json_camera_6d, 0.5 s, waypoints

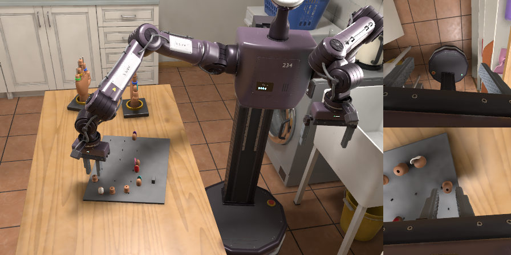R -333 149 1280, -6 80 59, -98 -15 11, 28. L 377 42 1072, -6 80 59, -100 -5 -3, 110. Base. Camera 1829, 6 -81 -59
{"right": {"position": [-0.333, 0.149, 1.280], "rotation": [-0.180, 0.575, -0.798, -0.982, -0.152, 0.112], "gripper": 0.028}, "left": {"position": [0.377, 0.042, 1.072], "rotation": [-0.002, 0.592, -0.806, -0.998, -0.046, -0.032], "gripper": 0.110}, "base": [0.000, 0.000, 0.000]}

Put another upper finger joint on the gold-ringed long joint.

{"right": {"position": [-0.335, 0.169, 1.295], "rotation": [-0.167, 0.573, -0.802, -0.984, -0.144, 0.102], "gripper": 0.028}, "left": {"position": [0.377, 0.042, 1.072], "rotation": [-0.002, 0.593, -0.805, -0.998, -0.046, -0.031], "gripper": 0.110}, "base": [0.000, 0.000, 0.000]}
